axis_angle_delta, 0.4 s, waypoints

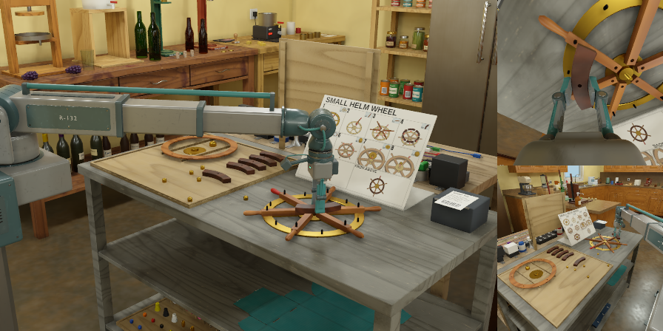R 602 -615 80, 0 0 -100, 62 79 0, 28. Camera -558 -1486 703, 67 66 -33, 70 -72 0

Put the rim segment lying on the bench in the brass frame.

position: -1.4 -2.6 -2.9; rotation: -0.09 0.09 -0.99 3.3; gripper: 1.7
